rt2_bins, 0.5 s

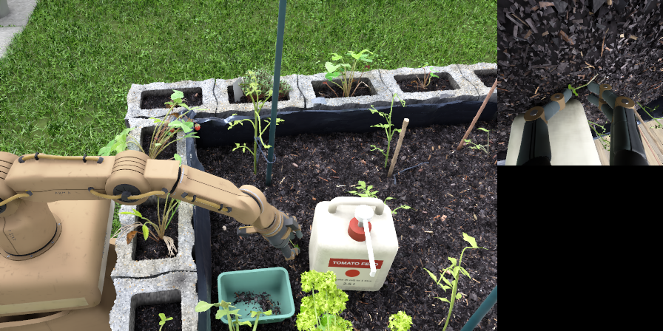R 599 0 409, 49 17 -85, 11 96 26, 21, tips 0 -19 122, 10 17 123, -10 17 123. Camera 439 -550 1225, 7 70 -71, 99 -11 0

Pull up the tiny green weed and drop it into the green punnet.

0 126 127 127 128 128 128 204 128 128 128 128 128 128 128 128 128
